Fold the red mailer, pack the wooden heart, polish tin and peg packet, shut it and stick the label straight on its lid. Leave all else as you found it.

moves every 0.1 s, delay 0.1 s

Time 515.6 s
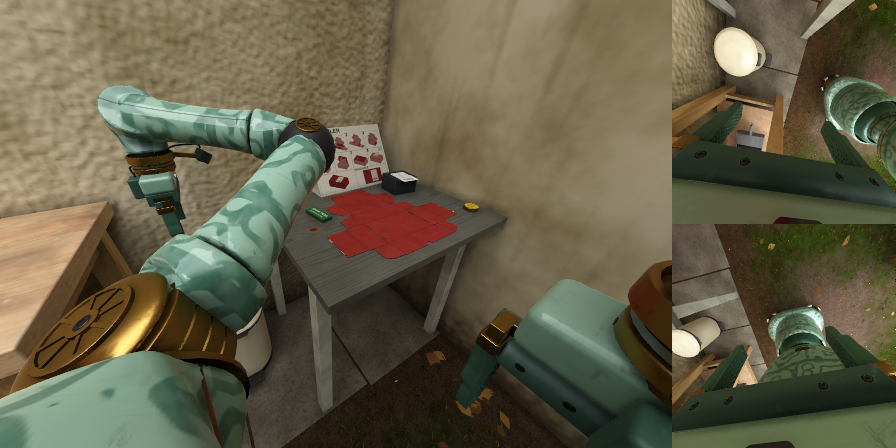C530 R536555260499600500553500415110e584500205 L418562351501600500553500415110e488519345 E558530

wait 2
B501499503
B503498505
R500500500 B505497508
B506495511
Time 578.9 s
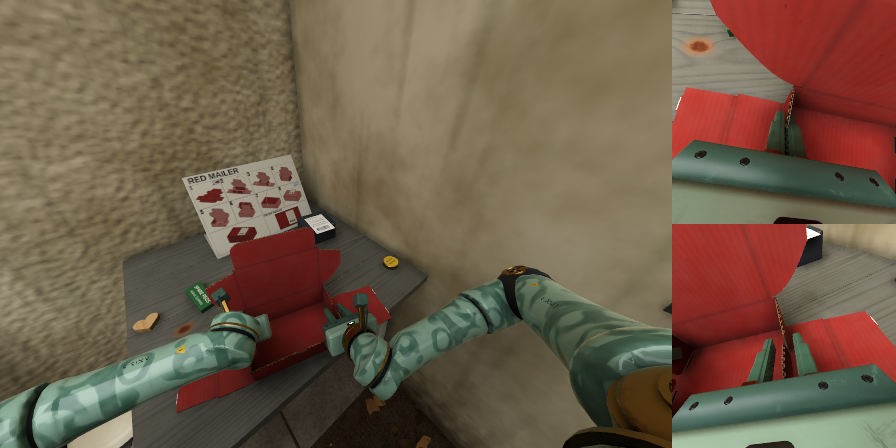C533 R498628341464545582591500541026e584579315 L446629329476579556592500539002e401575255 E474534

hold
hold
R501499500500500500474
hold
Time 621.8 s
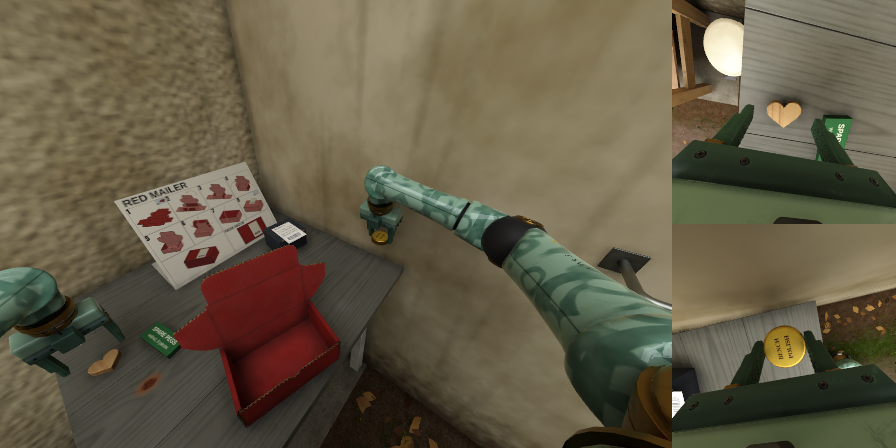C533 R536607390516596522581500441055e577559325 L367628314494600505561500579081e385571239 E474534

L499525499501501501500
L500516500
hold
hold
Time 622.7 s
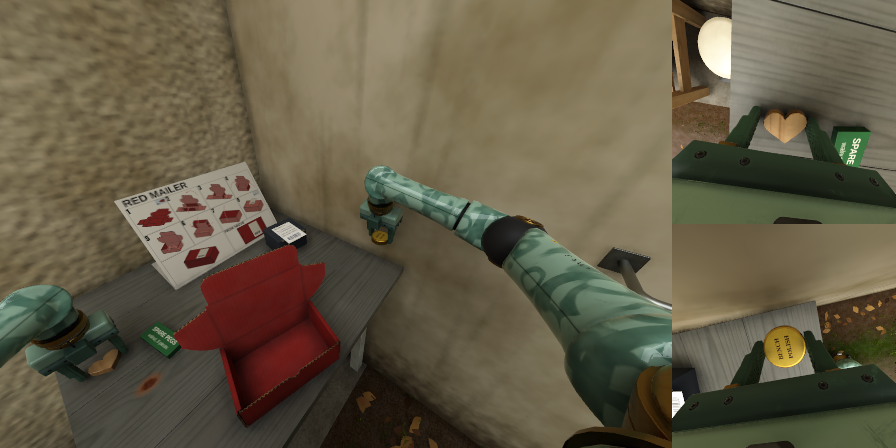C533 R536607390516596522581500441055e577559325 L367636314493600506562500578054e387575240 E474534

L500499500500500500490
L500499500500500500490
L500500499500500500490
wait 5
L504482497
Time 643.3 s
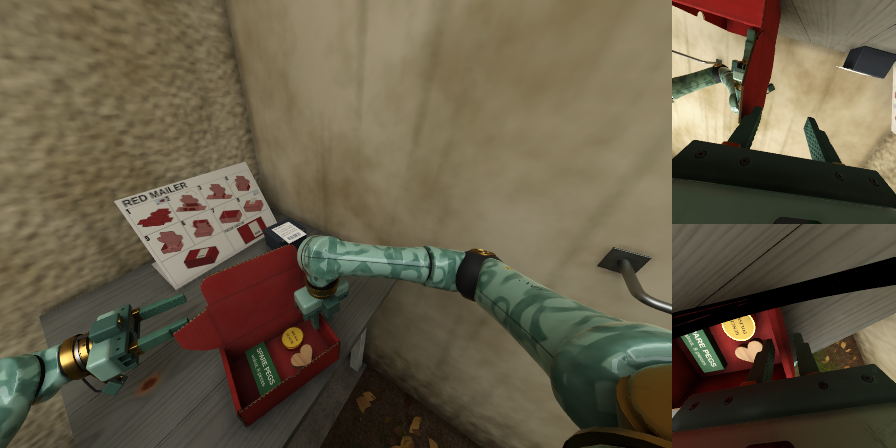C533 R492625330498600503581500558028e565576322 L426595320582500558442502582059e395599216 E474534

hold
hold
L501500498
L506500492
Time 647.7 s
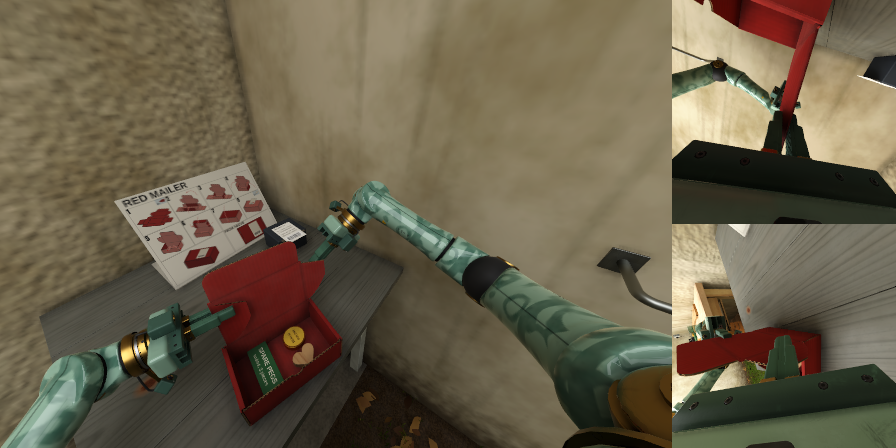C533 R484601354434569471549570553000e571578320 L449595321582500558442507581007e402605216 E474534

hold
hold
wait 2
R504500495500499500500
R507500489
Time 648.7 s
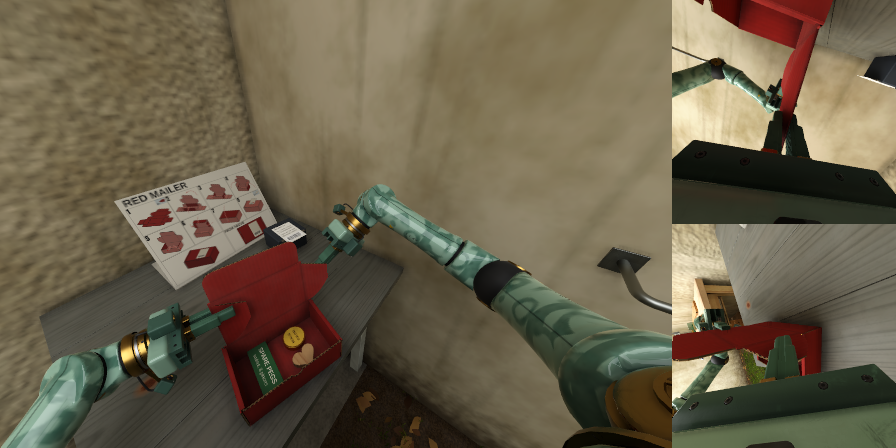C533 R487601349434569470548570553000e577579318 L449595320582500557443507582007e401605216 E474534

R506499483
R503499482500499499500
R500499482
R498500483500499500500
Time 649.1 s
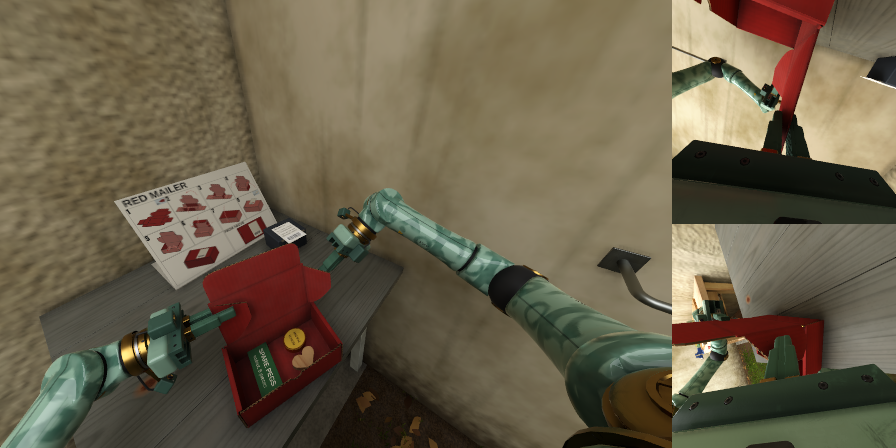C533 R490601343434569471549569553000e582579316 L449595320583500556444507583007e401604217 E474534

R495500484
R493499486
R491499488
R492500490 L500499501501497501500
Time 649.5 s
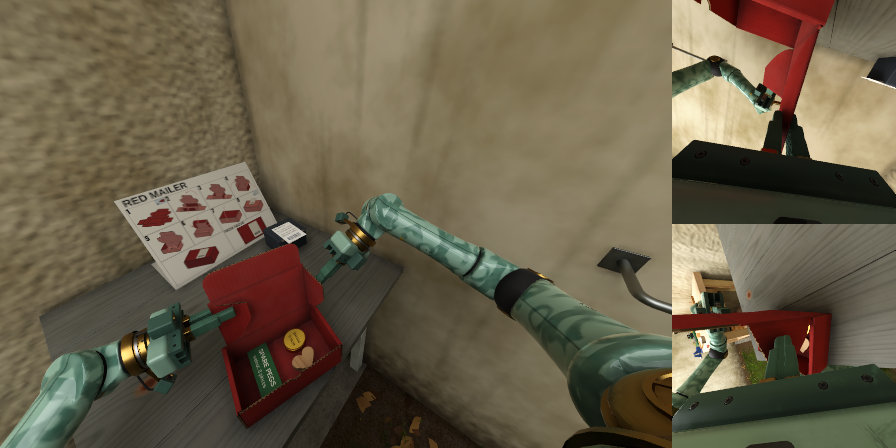C533 R488601337434569471548569554000e583580315 L449595320583500556445507583007e401604217 E474534

R497502490 L505499497506496505500
R503504489 L510499493511496508500
R506506488 L512500490514497510500
R506507489 L512501490515498511500
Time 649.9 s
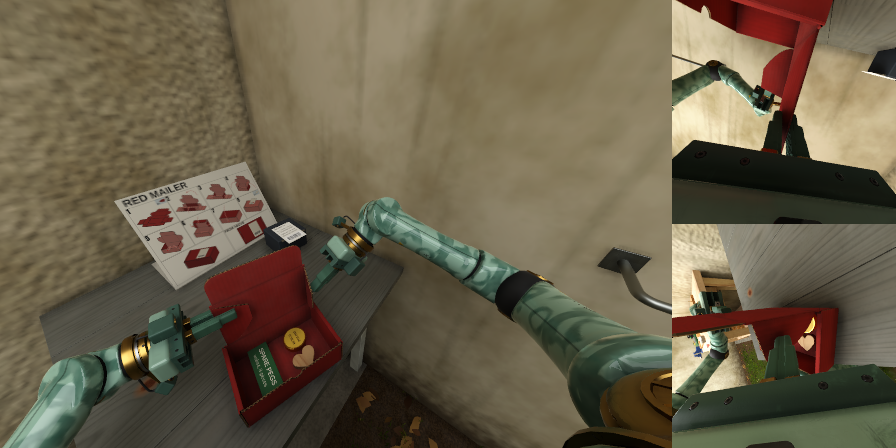C533 R487601334434569470548569554000e584581314 L451595318582500557443497582007e402606215 E474534

R506509489 L510503489515498511500
R506509490 L510504489515499511500
R505510491 L510505489515499511500
R504510492 L510505489516499511500
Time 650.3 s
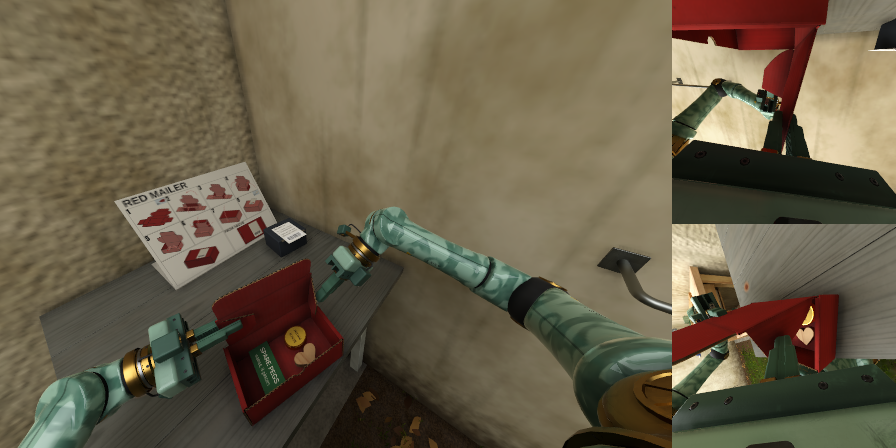C533 R490605330434569470548569554000e588582311 L455596314581500558444472578007e405609210 E474534

R504511492 L510506489516500511500
R504512493 L510507489516500511500
R504512494 L509508489516500510500e517510489
R503512495 L509509490515500510500e517509490
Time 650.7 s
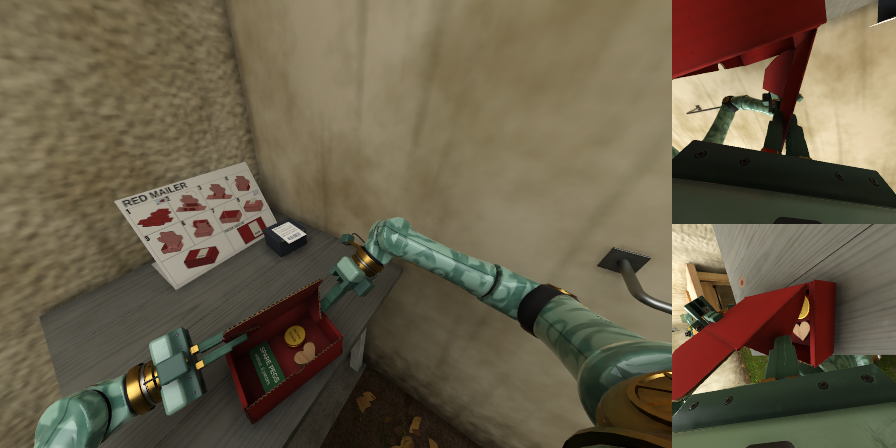C533 R492609327434569470548569554000e591584308 L458599309580501559450447568007e410612205 E474534

R503512495 L509510490515501510500e516508491
R503512496 L508510490515501510500
R507509501 L507510492513501509500
R510502505500500499500e504500497 L506508494511501507500
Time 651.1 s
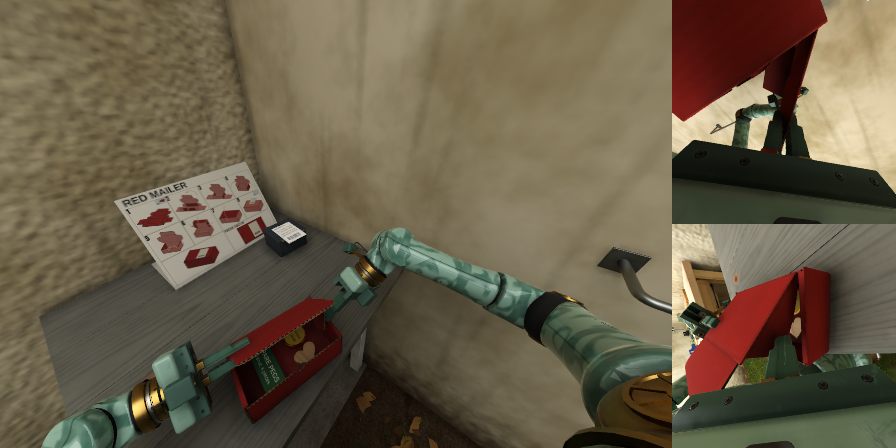C533 R494614324434569470548569554000e593585306 L461603305580501560460427555007e416615201 E474534

R508485505503501497500 L505507495509501506500
R504470504505502494500 L504506496507501504500
R502459503507503492500 L502503497504501502500
R500456500508503490500
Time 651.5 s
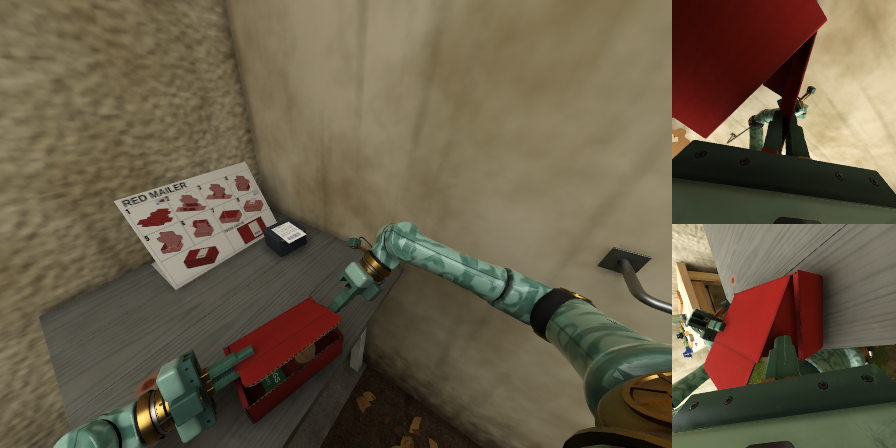C533 R497609326437573473552565555000e594582307 L462606303580500559467417545007e419616198 E474534

R491464488509503490500
R481474475509503490500
R475484467508503490500
R473488465507503491500
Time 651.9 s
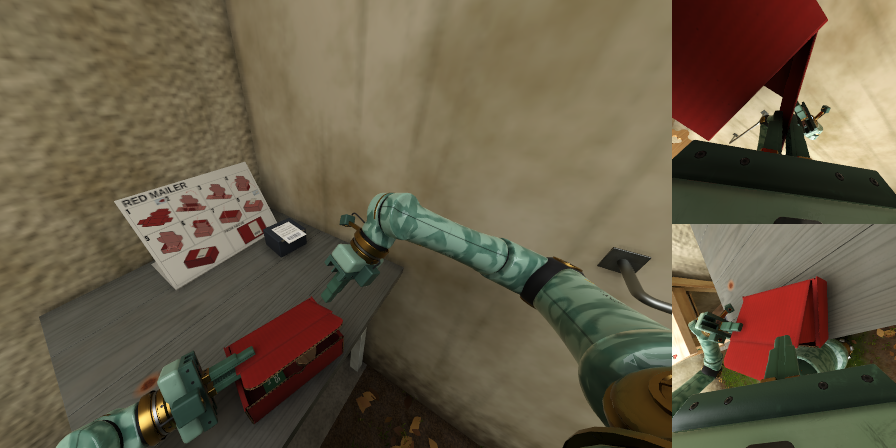C533 R493595322447584486563549560000e589572316 L463606303581500559468416544007e420616199 E474534

R472491463507503491500e451488522
R472491463507503491500e445483521
R472490463507503491500e440475518
R474492465507503491500e439470514
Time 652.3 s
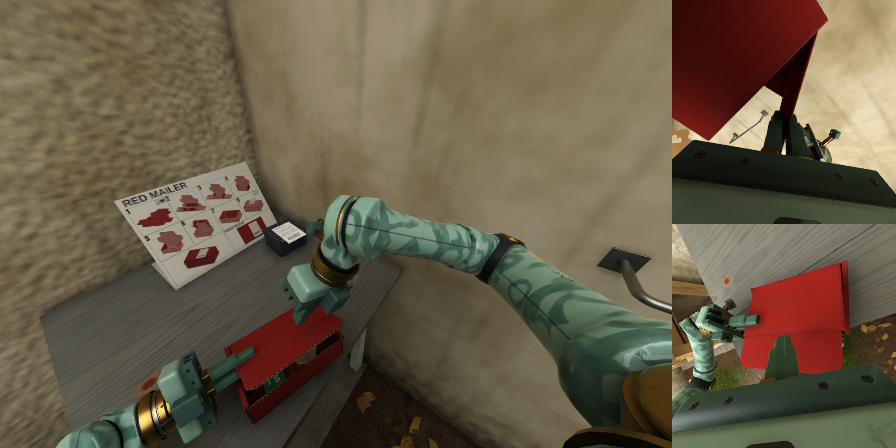C533 R481590307459591498571533562000e569566325 L463606303581500559468416544007e420616199 E474534

R478504473508503491500
R484515482507503491500
R492512492504502495500
hold
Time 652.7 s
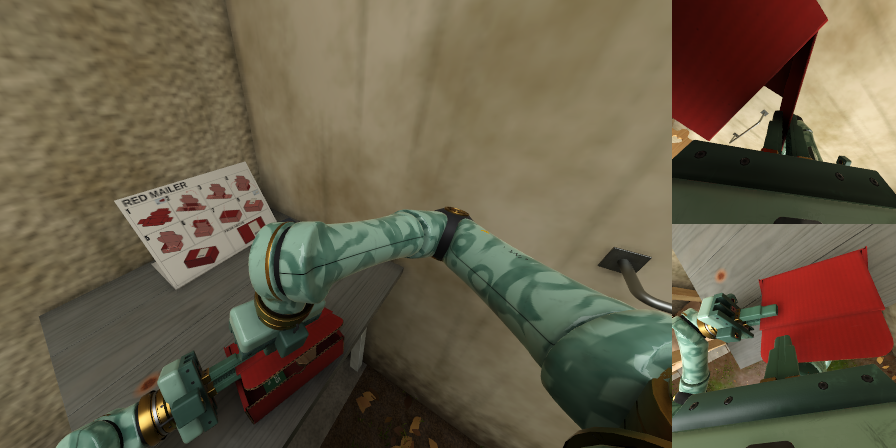C533 R472591296472595511577515562000e547556329 L463606303581500559468416544007e420616199 E474534

hold
hold
hold
hold
hold
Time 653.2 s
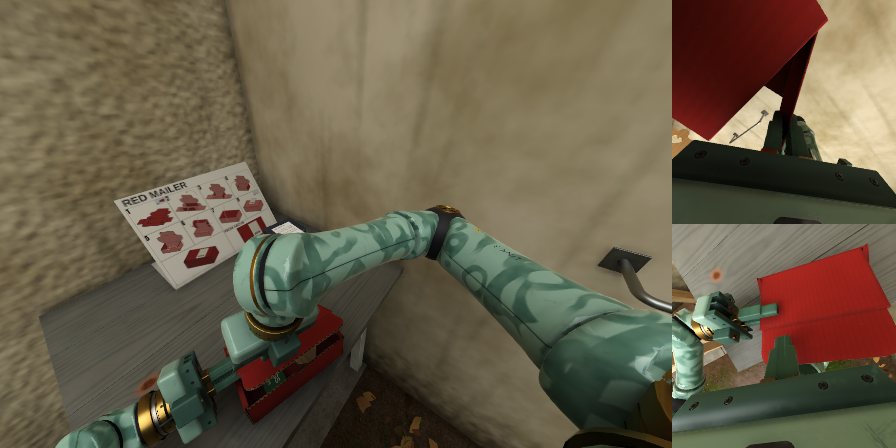C533 R472592296473596512578514561000e545556329 L463606303581500559468416544007e420616198 E474534

R506501496500499500500
R512503493500498500500
R513508491500498500500
R509513491
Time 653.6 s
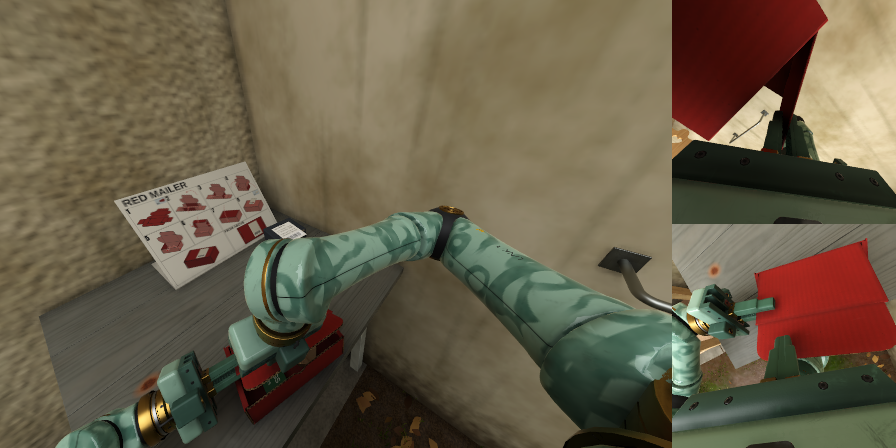C533 R475593294473596512577514563000e547556329 L463606303581500559468416544007e420616198 E474534

R506518491
R505520493e503519495
R503521496e504522494
R500522499 L500498501500499499500
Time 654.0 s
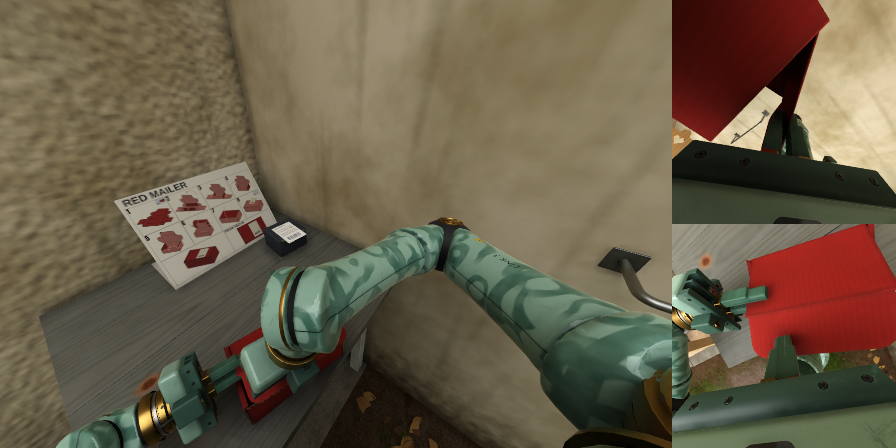C533 R477601291473595512576514563000e549562328 L463606303581501558469416544007e419616198 E474534

R497522503
R495521506
R493518510 L500498500
R491515512
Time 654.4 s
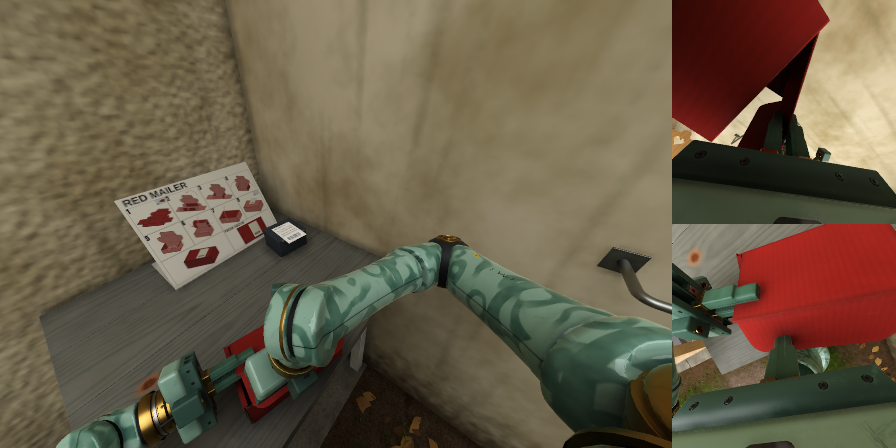C533 R476609293473596512576514563000e550570326 L463607303581501559469416544007e419616199 E474534

R489512514
R490510513 L501498499500500499500
R494508509 L504500500502499501500
R498507502 L507504500505498503500
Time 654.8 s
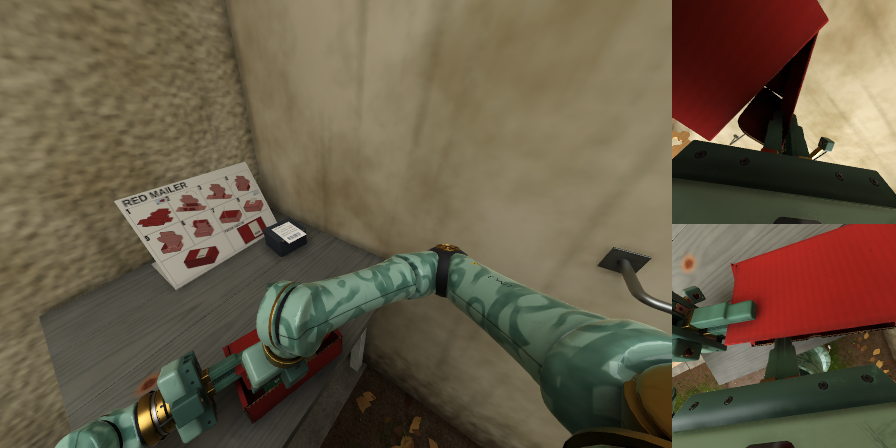C533 R472614297474596511576514563000e551574324 L463606303580501560468416543007e420616198 E474534

R501508499 L507506498507499504500
R502508498e503510495 L505507497507500505500
R502506498 L503507496507501505500
R502503498 L503507496507501505500
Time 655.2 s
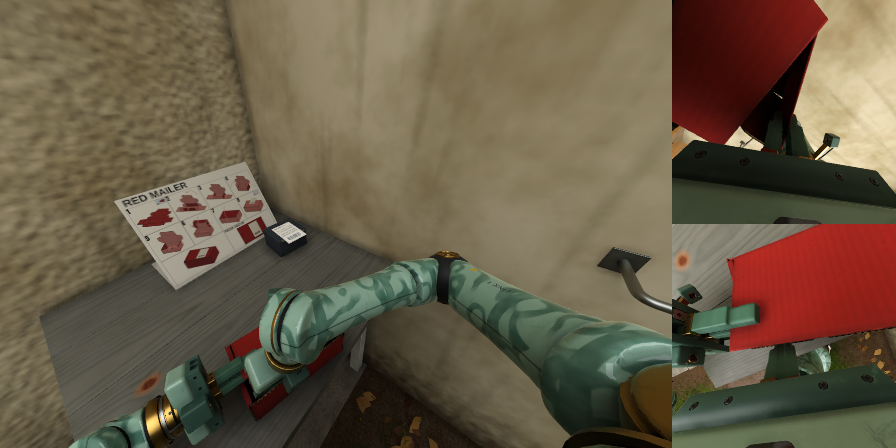C533 R473617296473596511576514563000e551577322 L464609303579501561474410535007e423617197 E474534

R502501498 L502506497506501504500
R501500498 L502505498505500503500
L501503498
R500498500
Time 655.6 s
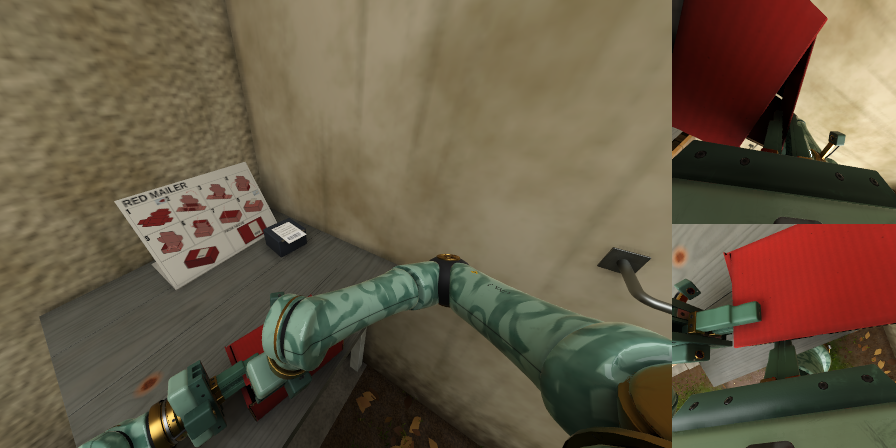C533 R474618295473596511576514563000e552578322 L465611303579500562478406528007e425618196 E474534

R503494497
R507488494
R510477495
R510467500
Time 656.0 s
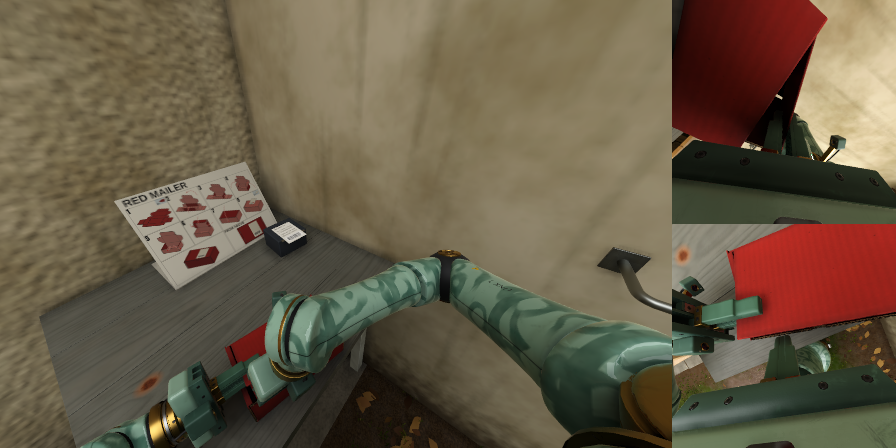C533 R475614294473596512576514563000e552576323 L465611302579500561479406528007e425618196 E474534

R506466510
R501471521499500499500
R497485537495500495500e508489504
R496498545491500492500e506499501
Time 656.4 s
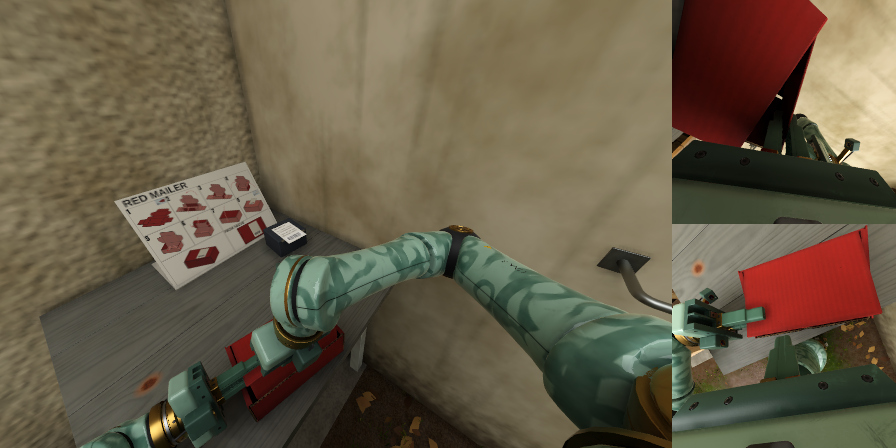C533 R477602300474596510576514563000e554565327 L465611302579500561479406528007e425618196 E474534

R499510530493500494500
R502516509497500498500 L500500500501500500508
R503514497 L500499500500501499500
R502509496 L500497500
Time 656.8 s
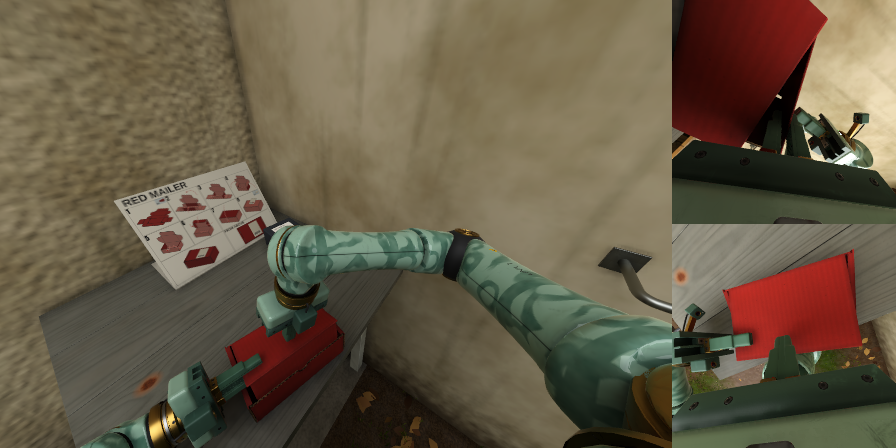C533 R477606310481598502577514562000e556567327 L465611302579501561479406528015e425618196 E474534

hold
L498498499
L487498490
L474497480e489494480
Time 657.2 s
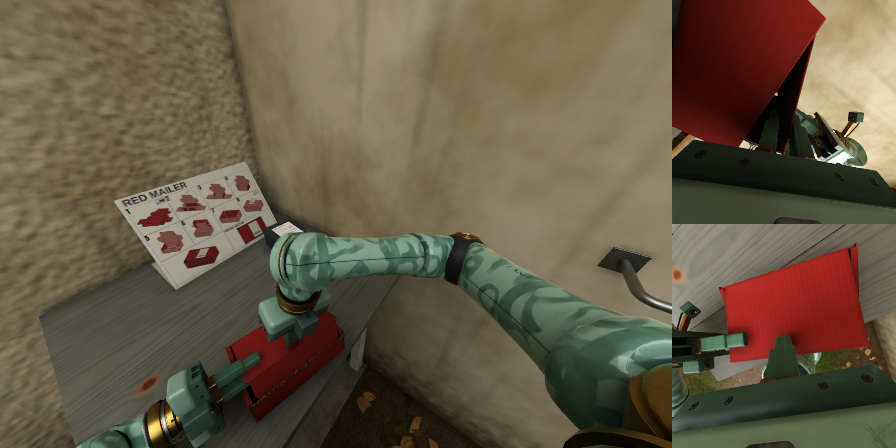C533 R477608309481598502577514562000e557569326 L464610302580500560478407529015e425618196 E474534

L465496473
R500501499 L462494471
L463487472498500498500
R500502499 L468481477495500496500
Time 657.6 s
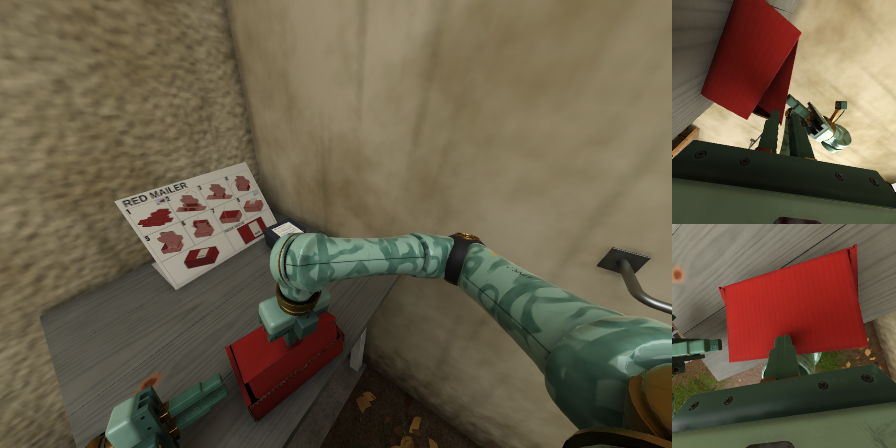C533 R477608309481598502577514562000e557569326 L450609291579500561478407529015e418614187 E474534

R502507498 L480485487495500496500
R503513496 L493494496
R504520495
R505525494
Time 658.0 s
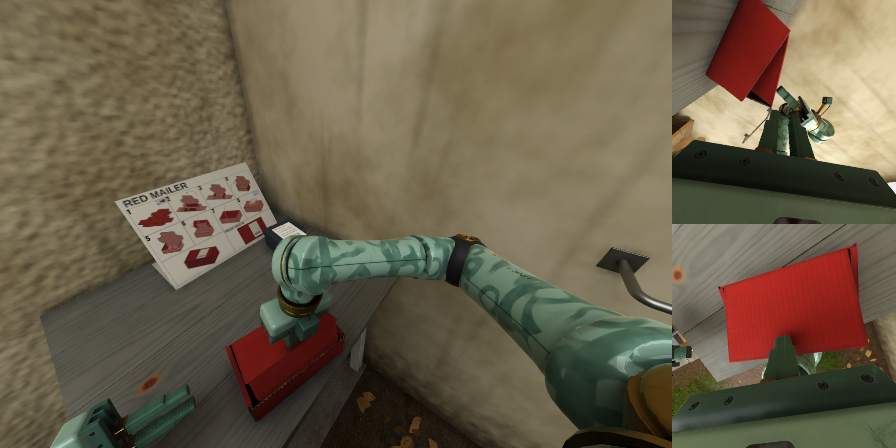C533 R478610308480598502577514562000e558569326 L443604286579500561474409534015e410610181 E474534

R502517497
R502514497 L500499499
R501512498
R501510499
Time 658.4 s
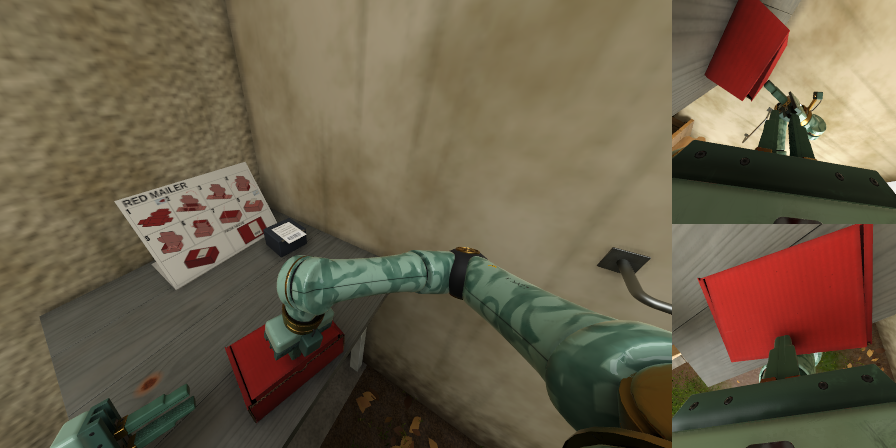C533 R479618307481598502577514562000e559575323 L443604286579500561474409534015e410610181 E474534

R501507500
R500505500
hold
hold
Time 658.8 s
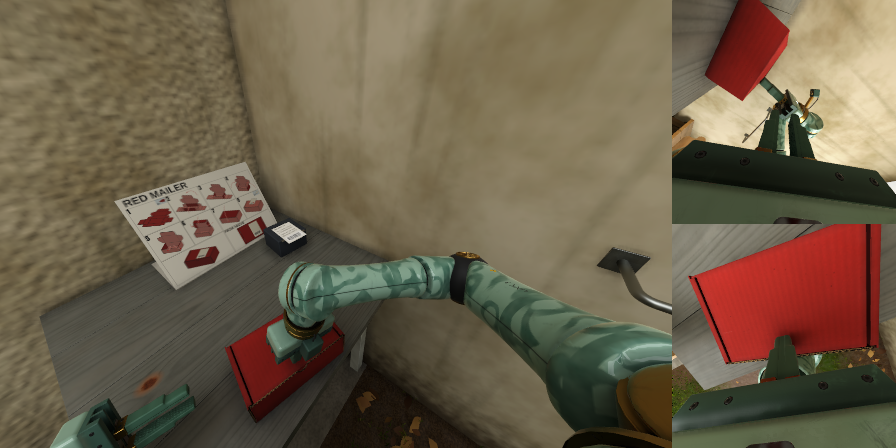C533 R479621307481598502577514562000e560577322 L443604286579500561474409534015e410610181 E474534

hold
R501490500 L498498501495503510504e482492506
R501479501 L495496503491505520508
R499473507500503503500e502488505 L492495504489506525500
R497475514500506507510 L491496504488506525504
